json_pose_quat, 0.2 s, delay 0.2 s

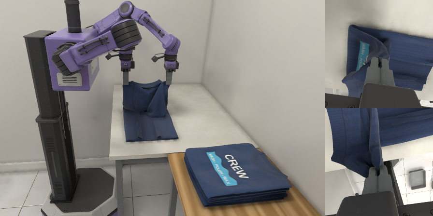R 292 -23 217, 0 0 -100, 5 -100 0, 5. L 525 -10 217, 0 0 -100, 4 -100 0, 4. Base. Camera 344 -1203 638, 12 89 -44, 99 -10 6
{"right": {"position": [0.292, -0.023, 0.217], "rotation": [0.002, -1.000, -0.025, 0.002], "gripper": 0.005}, "left": {"position": [0.525, -0.010, 0.217], "rotation": [0.002, -1.000, -0.022, 0.001], "gripper": 0.004}, "base": [0.000, 0.000, 0.000]}

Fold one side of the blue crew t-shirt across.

{"right": {"position": [0.292, -0.048, 0.191], "rotation": [0.000, -1.000, -0.025, 0.002], "gripper": 0.007}, "left": {"position": [0.525, -0.036, 0.191], "rotation": [0.000, -1.000, -0.022, -0.001], "gripper": 0.000}}
